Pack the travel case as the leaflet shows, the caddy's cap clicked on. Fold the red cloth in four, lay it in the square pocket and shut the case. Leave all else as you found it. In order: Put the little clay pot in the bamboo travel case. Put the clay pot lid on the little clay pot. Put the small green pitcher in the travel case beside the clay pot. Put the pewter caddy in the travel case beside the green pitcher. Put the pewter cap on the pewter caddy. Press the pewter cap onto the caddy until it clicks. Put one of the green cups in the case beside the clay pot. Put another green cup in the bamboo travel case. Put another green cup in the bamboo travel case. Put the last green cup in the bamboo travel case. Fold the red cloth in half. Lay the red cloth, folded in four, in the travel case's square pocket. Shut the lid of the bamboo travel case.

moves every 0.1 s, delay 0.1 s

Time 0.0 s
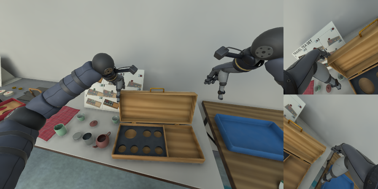C536 R576562344500600500507500600096t515488623i521606624m504606625r487607622l472604602e622561274 L471581364500600500493500400096t515512623i521394624m504394625r487393622l472396602e404568308

hold
R500497500 L500497500
R500490500e500491500 L500490500e500491500
R500482500e500482500 L500482500e500482500
R500475499e500477501 L500475499e500477500
R500474499e499477501 L500474499e501477501
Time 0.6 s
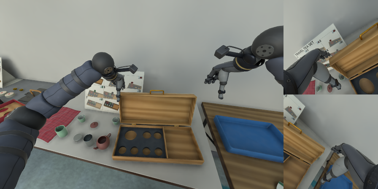C536 R576561344500600500507500600096t515488623i521606624m504606625r487607622l472604602e622561274 L471581364500600500493500400096t515512623i521394624m504394625r487393622l472396602e404569308

R499476500e499478501 L500476500e500478500
R499480500e500478500 L500479500e500478500
R500484500e501481498 L500484500e499481499
R500490500e502487497 L500490500e498487499
hold
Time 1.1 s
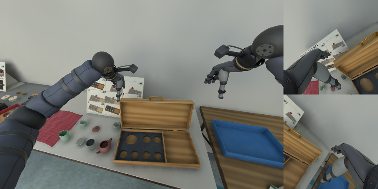C536 R576561344500600500507500600096t515488623i521606624m504606625r487607622l472604602e622561274 L471581364500600500493500400096t515512623i521394624m504394625r487393622l472396602e404569308

L499500500
hold
hold
hold
hold
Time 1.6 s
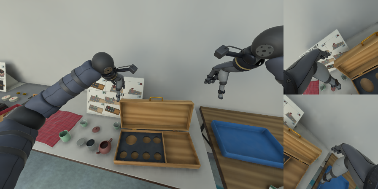C536 R576561344500600500507500600096t515488623i521606624m504606625r487607622l472604602e622560274 L471581364500600500493500400096t515512623i521394624m504394625r487393622l472396602e404568307

Li501500500r500513502l500503502
Li502500500m501500500r500540494l502524507
Lm502500500r502562468l506556494
R500500499 Li502500500r503553450l507562465
Lr502526453l505540454
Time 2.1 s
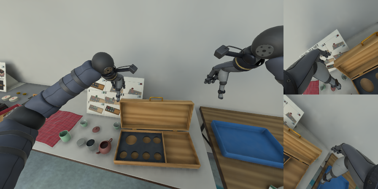C536 R576561344500600500507500600096t515488623i521606624m504606625r487607622l472604602e622560274 L471581364500600500493500400096t515512623i523394624m505394625r488446605l475437606e404568307

Lr501505473l502511463
Lr500500490l500500487
Lt500499501i500503501m500502500r500500496l500499494
L497505496t500495501i500506501m500505500
L493513490500499500500
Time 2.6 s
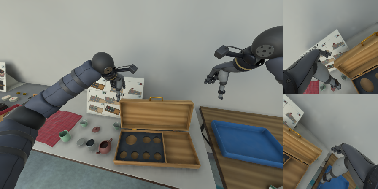C536 R576561344500600500507500600096t515488623i521606624m504606625r487607622l472604602e622560274 L471581364500600500493500400096t515511623i524396625m506395625r490460567l478461561e404568307

L488522483500498500500t500496501i500502500m501500500
L483528477500498500500i500501500m500502500
L480532473500497500500i499500500m500502500
L479534471500497500500i500501500m500503500
L479535470500497500500
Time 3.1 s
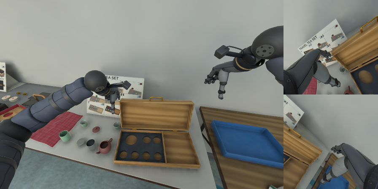C536 R576561344500600500507500600096t515488623i521606624m504606625r487607622l472604602e622560274 L463594353500600500497500400092t515507624i523401625m506399625r490460566l478461560e394575300

L478535470500497500500
L478536470499497500500i500499500
L479537471499497500500
L480538472500497500500e477503466
L481539474500497500500
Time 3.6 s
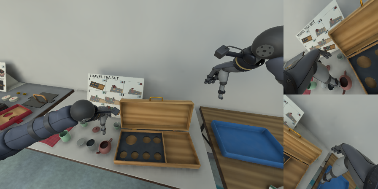C536 R576561344500600500507500600096t515488623i521606624m504606625r487607622l472604602e622560274 L452614338500600500503500400091t515507624i524400625m506400625r490460566l478461560e380582284

L485540479
L490542486499498500500
L495537493
L498530498
L500518500
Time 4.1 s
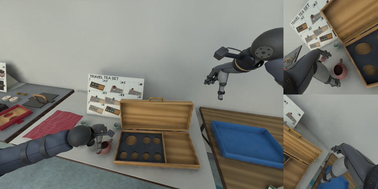C536 R576562344500600500507500600096t515488623i521606624m504606625r487607622l472604602e622560274 L445635330500600500506500400091t515507624i524400625m506400625r490460566l478461560e373586271

L500507500
L500501500
hold
hold
L500506500
L500516499
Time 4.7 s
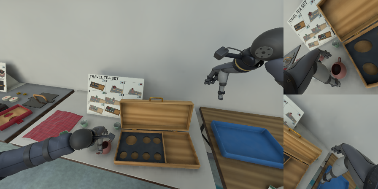C536 R576562344500600500507500600096t515488623i521606624m504606625r487607622l472604602e622560274 L445638330500600500506500400091t515507624i524400625m506400625r490460566l478461560e373588270

L500523499
L500524500
L500522500
L500518500e502504500
L500511500
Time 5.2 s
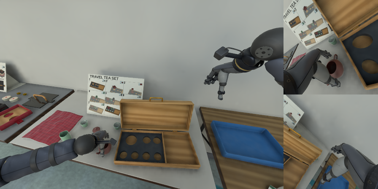C536 R576562344500600500507500600096t515488623i521606624m504606625r487607622l472604602e622560274 L445649330500600500506500400091t515507624i524400625m506400625r490460566l478461560e374592268

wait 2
L500500499
Lt500498500i500502500m500502500
Lt500495500i500505500m500505500
Li500505500
Lt500496500i500505500m500505500
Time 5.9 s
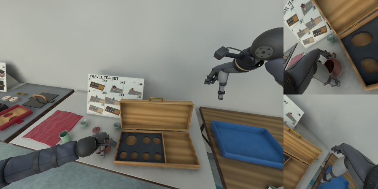C536 R576562344500600500507500600096t515488623i521606624m504606625r487607622l472604602e622560274 L445652330500600500506500400087t515504625i523402625m506402625r490460566l478461560e375592269

Lt500496500i500505500m500505500
Lt500495500i500505500m500505500
Li500505500m500505500
Lt500496500i500505500m500505500
Lt500496500i500505500m500505500
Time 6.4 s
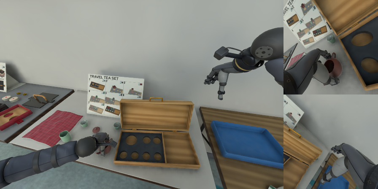C536 R576562344500600500507500600096t515488623i521606624m504606625r487607622l472604602e622560274 L445652330500600500506500400072t515497624i523410625m506410625r490460566l478461560e375592269

Lt500496500i500505500m500505500
Lt499500500i501500500m500505500
Lt500495500i500502500m500502500
Lt500487500i500505500m500504499r500500497l501499498
Lt501479499i499509500m500507499
Lt501481500i499508500r500500497l501499497
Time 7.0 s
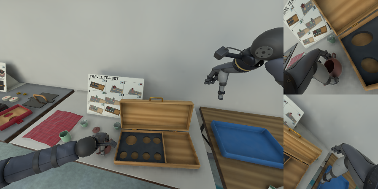C536 R576562344500600500507500600096t515488623i521606624m504606625r487607622l472604602e622560274 L445652330500600500506500400066t515495624i524414625m506414625r490460565l479461559e375592269

Lt501481499i499510500m500510499r500500497
Ll500500498
Lt500482499r500500497l500500498
Lr500500497l500500498
hold
Lr500499497l500499498
hold
